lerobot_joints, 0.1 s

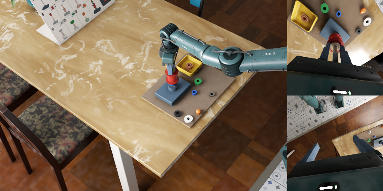R joints 95 7 -77 113 100 -100 108, 285 39 364, 0 0 -100, 0 100 0, 110. L joints 71 45 -72 41 77 -83 33, 569 478 164, 0 0 -100, -61 79 0, 31. Torso joints 466. Camera -449 1240 1573, 54 -32 -78, -60 -79 -9
{"right_j1.pos": 95.2, "right_j2.pos": 6.8, "right_j3.pos": -76.9, "right_j4.pos": 113.3, "right_j5.pos": 100.4, "right_j6.pos": -100.4, "right_j7.pos": 108.1, "right_grip.pos": 100, "left_j1.pos": 71.1, "left_j2.pos": 44.7, "left_j3.pos": -71.6, "left_j4.pos": 41.5, "left_j5.pos": 77.3, "left_j6.pos": -83.0, "left_j7.pos": 33.3, "left_grip.pos": 29, "t1.pos": 466.3}

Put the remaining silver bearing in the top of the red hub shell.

{"right_j1.pos": 95.3, "right_j2.pos": 6.8, "right_j3.pos": -76.8, "right_j4.pos": 113.4, "right_j5.pos": 100.4, "right_j6.pos": -100.5, "right_j7.pos": 108.2, "right_grip.pos": 100, "left_j1.pos": 71.1, "left_j2.pos": 44.3, "left_j3.pos": -71.6, "left_j4.pos": 40.7, "left_j5.pos": 77.5, "left_j6.pos": -83.1, "left_j7.pos": 32.9, "left_grip.pos": 42, "t1.pos": 466.2}
